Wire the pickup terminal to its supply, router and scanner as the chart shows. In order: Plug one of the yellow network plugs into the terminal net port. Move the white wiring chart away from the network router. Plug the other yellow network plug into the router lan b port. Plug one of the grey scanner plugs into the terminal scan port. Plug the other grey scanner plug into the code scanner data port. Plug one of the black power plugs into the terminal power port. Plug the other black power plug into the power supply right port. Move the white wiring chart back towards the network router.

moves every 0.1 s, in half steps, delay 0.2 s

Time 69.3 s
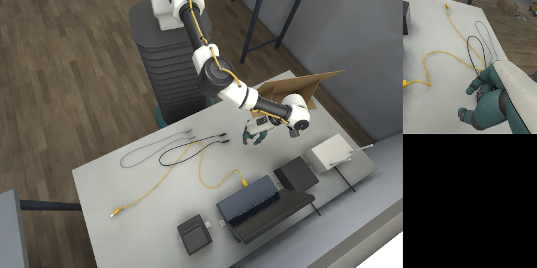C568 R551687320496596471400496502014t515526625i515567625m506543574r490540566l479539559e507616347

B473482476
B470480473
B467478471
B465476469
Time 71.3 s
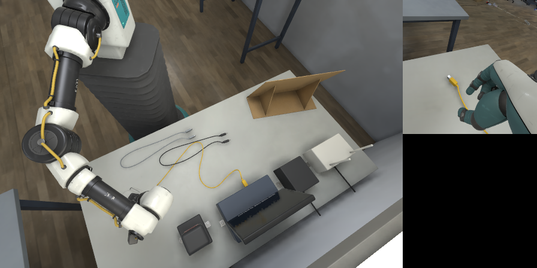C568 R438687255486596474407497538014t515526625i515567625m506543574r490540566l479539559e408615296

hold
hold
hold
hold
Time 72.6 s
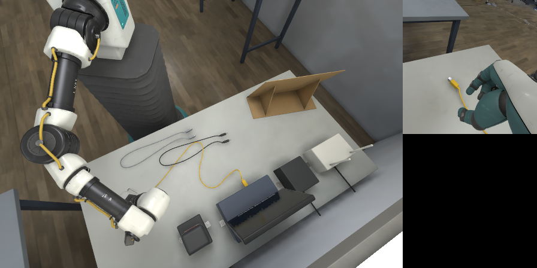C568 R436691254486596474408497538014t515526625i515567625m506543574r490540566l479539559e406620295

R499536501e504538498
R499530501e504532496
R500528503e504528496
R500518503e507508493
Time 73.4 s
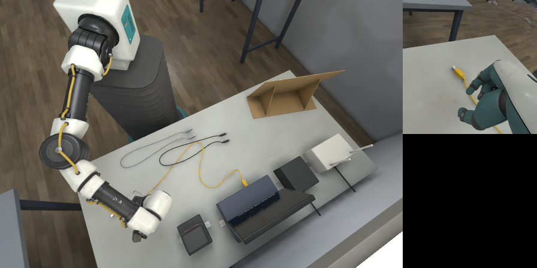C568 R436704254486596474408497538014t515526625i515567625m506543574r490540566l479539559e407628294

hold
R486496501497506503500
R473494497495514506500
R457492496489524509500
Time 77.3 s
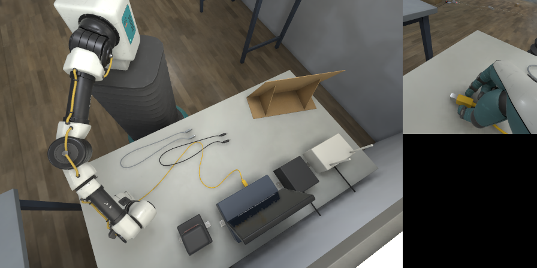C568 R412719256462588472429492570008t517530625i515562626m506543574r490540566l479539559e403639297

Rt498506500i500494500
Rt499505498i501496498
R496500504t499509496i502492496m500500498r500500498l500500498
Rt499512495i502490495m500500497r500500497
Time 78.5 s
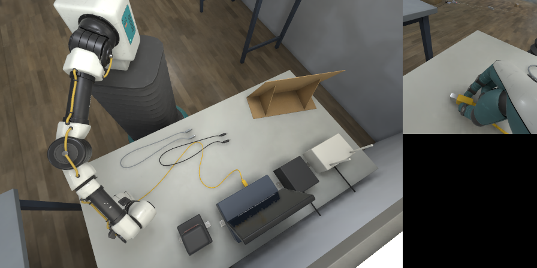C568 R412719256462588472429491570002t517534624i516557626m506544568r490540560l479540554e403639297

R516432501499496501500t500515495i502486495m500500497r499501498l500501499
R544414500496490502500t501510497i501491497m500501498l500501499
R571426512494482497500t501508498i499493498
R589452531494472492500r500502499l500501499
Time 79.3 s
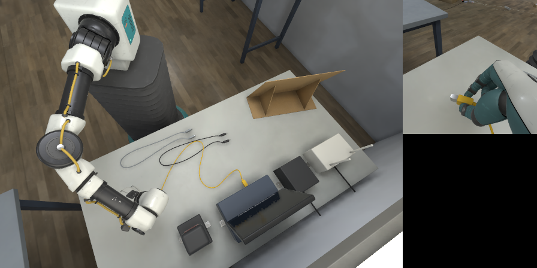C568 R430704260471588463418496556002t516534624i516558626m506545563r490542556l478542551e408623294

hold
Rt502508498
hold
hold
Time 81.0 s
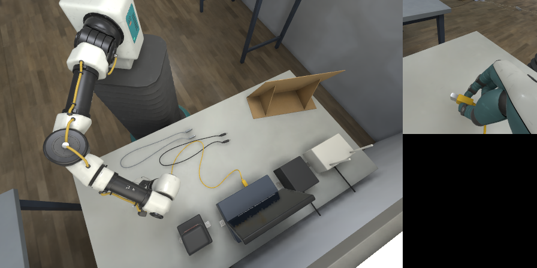C568 R441703268474589462414497551002t517534625i516557625m506545563r490543556l478542551e417623298

B543530500
B547533500
B550535500
B553537499
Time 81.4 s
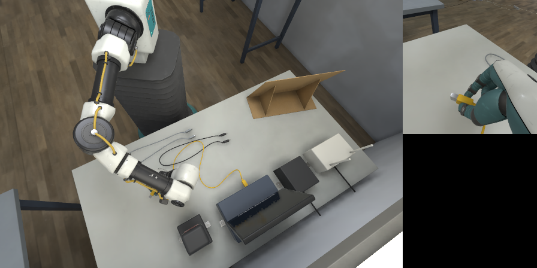C568 R458703277474589462414497551002t517534625i516557625m506545563r490543556l478542551e435623309

B555538499
B555538499
B556539500
B555538500
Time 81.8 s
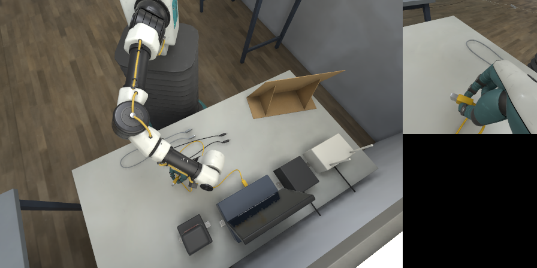C568 R482703290474589462414497552002t517534625i516557625m506545563r490543556l478542551e459623322

B555538500
B551536499
B548534500
B545531500
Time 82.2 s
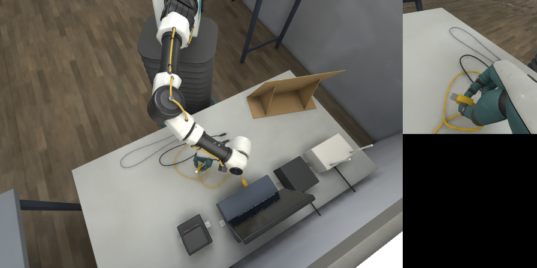C568 R503703302474589462414497552002t517534625i516557625m506545563r490543556l478542551e477623331

B541528500
B535524499
B529521499
B524517500
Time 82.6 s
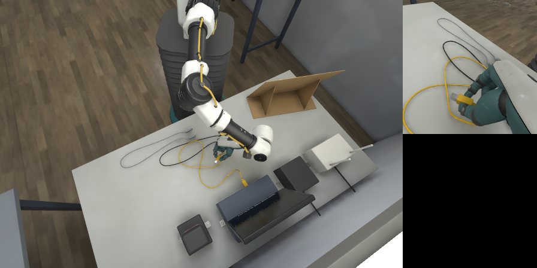C568 R525703314474589462414497552002t517534625i516557625m506545563r490543556l478542551e501623345

B518513500
B512508500
hold
hold
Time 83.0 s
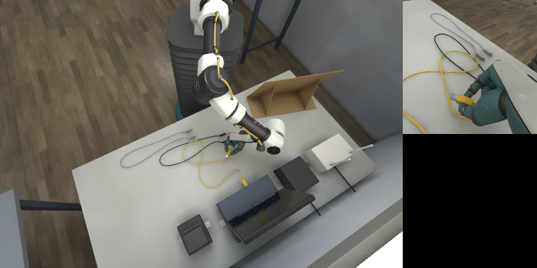C568 R535703319474588462415497552002t517534625i516557625m506545563r490543556l478542551e510623349

hold
hold
hold
hold
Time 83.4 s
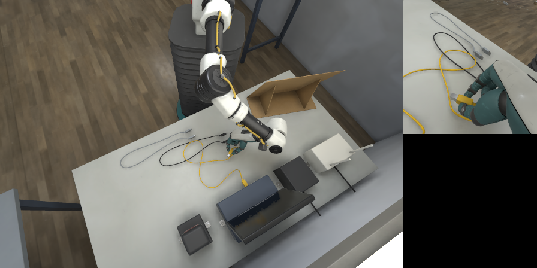C568 R535703319474589462415497552002t517534625i516557625m506545563r490543556l478542551e510623349

hold
hold
hold
R516504507500496492500
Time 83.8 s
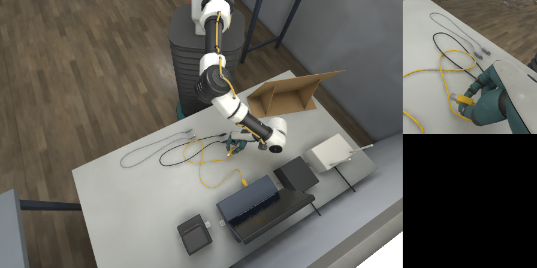C568 R536703319474589462415497552002t517534625i516557625m506545563r490543556l478542551e510623349

R539512509501492482500
R566518512502486472500
R581520513502484466500
R590514512503480465500
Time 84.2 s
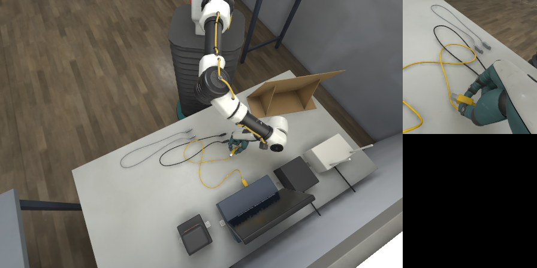C568 R540705320481590461413503549002t517534625i516557625m506545563r490543556l478542551e510625350

R590508512502478463500
R588500511502476463500
R585496511502476463500
R581492513502478463500t500510497i501491497
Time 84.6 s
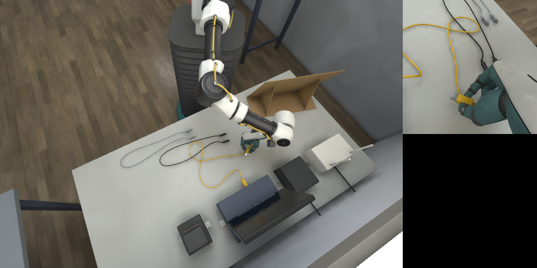C568 R560708322511592462410526536002t517534625i516557625m506545563r490543556l478542551e510632351

R581490513502478463500t500509497i501492497
R578488513502476463500
R578486513502476463500t500508498i501493498
R576484516502476463500t500509498i501492498
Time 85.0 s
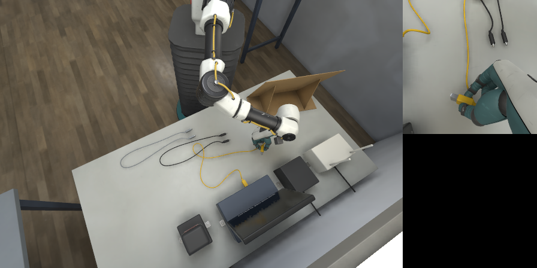C568 R577707324538587467414546523002t517534624i516557625m506545563r490543556l478542551e510630350

R574486517502478463500t501511497i502490497
R574486517502478463500t501512496i502487496
R571488517502478463500t502514496i503486495
R569490517502476463500t502512496i502488495m500500499
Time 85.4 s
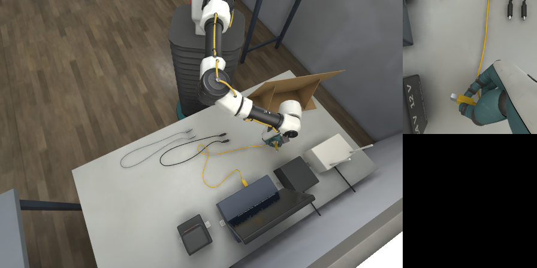C568 R592704327561575475425565512002t516535624i516558626m506545563r490543556l478542551e510628350

R564494519502478463500t501510497i501489496
R562496522500478462500t501512496i501488496
R559500525500480462500t501514495i502486495
R553506525499480460500t501512496i502488496
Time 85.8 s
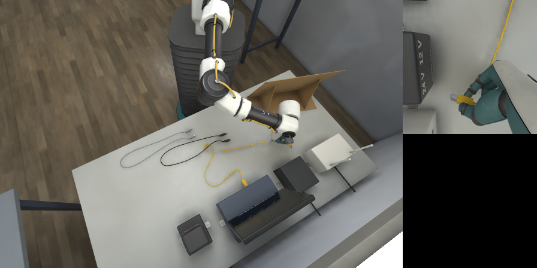C568 R603703331578561485439579504002t517534625i516557625m507545563r490543556l478542551e510629350

R549512527499482460500t501513496i502486495
R544520530497484459500t501511496i502488495
R538526533496488461500t501513496i502486495
R529526530496492466500t502515495i503485494
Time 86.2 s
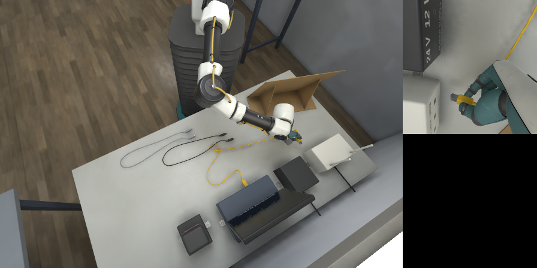C568 R615704336593536496464593497001t517535624i516557625m507545562r490543556l478542551e507639353

R519522526496494472500t502517494i503484494
R513516521496496480500t502512496i502488496
R508514518497498486500t501507498i500493498
Rm500500501
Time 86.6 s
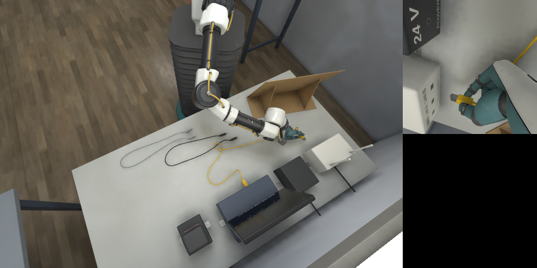C568 R620709341598517500483598493001t517535624i516557625m507545562r490543556l478542551e505651358

R502500507500500497500i501492497
Rt499508498
hold
hold
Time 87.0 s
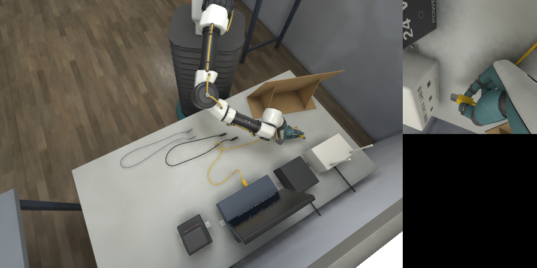C568 R621710342599514500486599492002t517534624i516558625m507545563r490543556l478542551e504653359

hold
hold
R503498503
hold
hold
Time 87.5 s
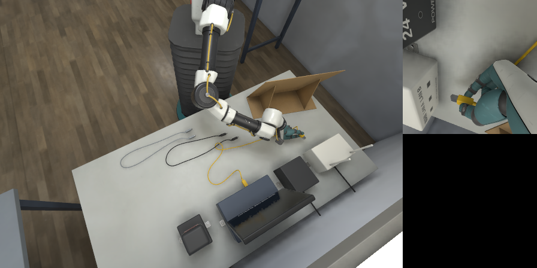C568 R621710342599514500486599493002t516534625i516558625m507545563r490543556l478542551e504653359

hold
R504500498505504494500
R508504491512506490500
R514510485518508487500
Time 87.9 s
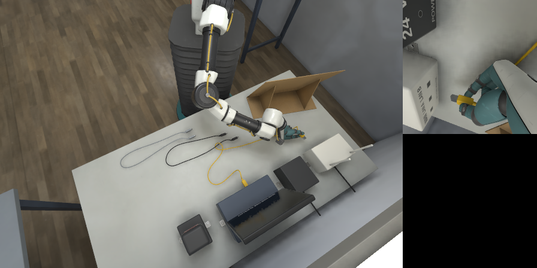C568 R621710342599514500486599493002t516534625i516558625m507545563r490543556l478542551e505654359

R515510484519510485500
R518508481517508488500
R516504480511506491500
R516500480
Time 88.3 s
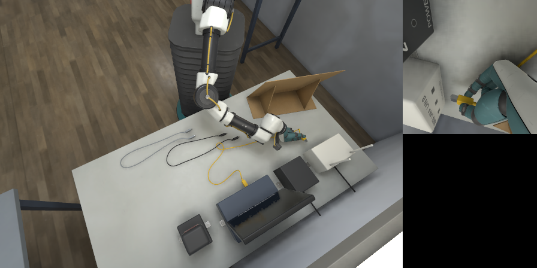C568 R623712339600506496495600505002t516534625i516558625m507545563r490543556l478542551e506660363

R512498484503502497500
R508496491
R503498497
hold
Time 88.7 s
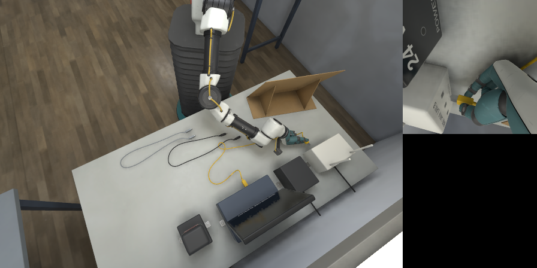C568 R626713335600503494498600509002t516534625i516558625m507545563r490543556l478542551e510665366

hold
hold
R503496494
R507496487500498503500
R508496486
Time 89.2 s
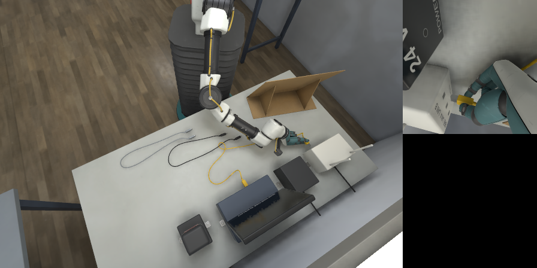C568 R626713334600503494498600509002t516534625i516558625m507545563r490543556l478542551e510665366

R508496488
R505496491500498500500
R503496494
R503496497
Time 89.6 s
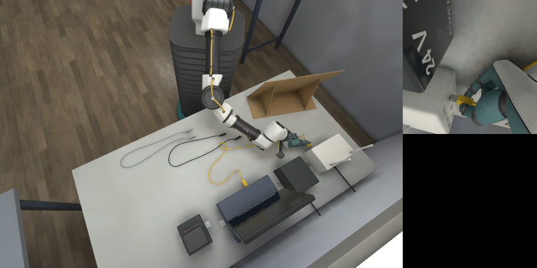C568 R628713331600504495497600509002t516534625i516558625m507545563r490543556l478542551e513666366

R503496497
hold
Rt501509497i502490497
Rt501511497i502489497
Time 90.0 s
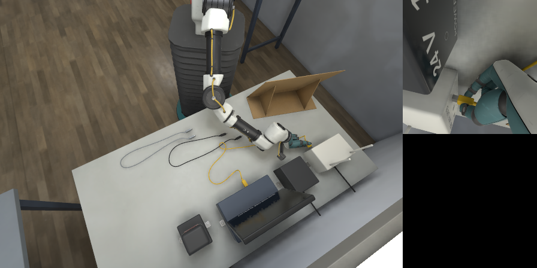C568 R628713330600504496497600509002t515534624i516558625m507545563r490543556l478542551e514666367

Rt501513496i502487496
Rt501514496i502485495
Rt502515495i503483494m500500499
R501496499t503523490i504476489
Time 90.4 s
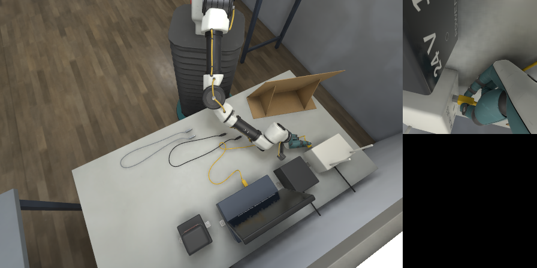C568 R628713330600504496497600509001t514535624i516558626m507545563r490543556l478542551e514666367

R504494496t504527488i505472486
R508494491t504527488i505471486
R511492488
R511492488i505471486
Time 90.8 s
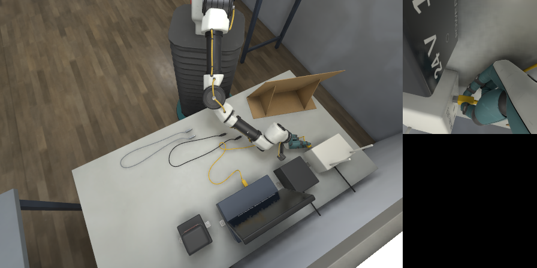C568 R629713330600504496496599509000t514537624i517558626m507545562r490543556l478542551e515666367

R510492490499502499500
R510492490
R510492490
hold
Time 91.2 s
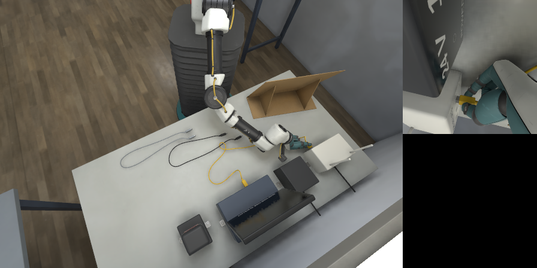C568 R629713329600504496496599509000t512537623i516558626m507545562r490543556l478542551e516667367

hold
Rt508525489
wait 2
R508492491
R510490490
R511490488
R511490485t509525489
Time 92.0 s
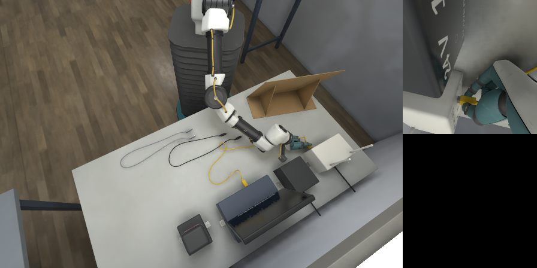C568 R629713328600504496497599510000t511537623i516558626m507545562r490543556l478542551e517667367

hold
Rt507526489
hold
hold
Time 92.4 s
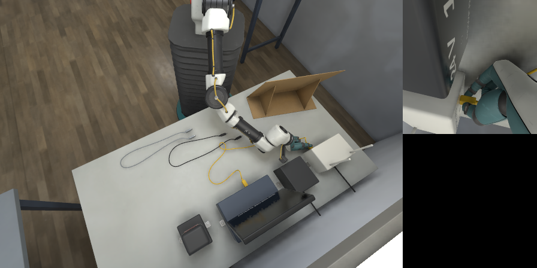C568 R630712327600504496496599510000t511537623i516558626m507545562r490543556l478542551e518667367

R506492500
R502492507
R500492508
R500492508
R499492507
